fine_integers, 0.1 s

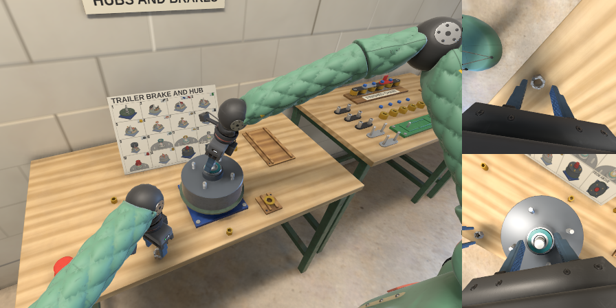R 677 240 183, 21 21 -96, 70 -71 0, 59. L 524 467 47, 0 0 -100, 82 57 0, 46. Base. Camera 98 456 757, 68 -33 -66, -39 -92 6
67705,24016,18285,-27748,-11433,-4214,5868,52395,46710,4669,14616,27806,-14,4622,0,0,0

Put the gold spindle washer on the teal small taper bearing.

67164,22950,21723,-27740,-11435,-4216,5568,52365,46691,4704,14615,27806,-11,4622,-3,1,2
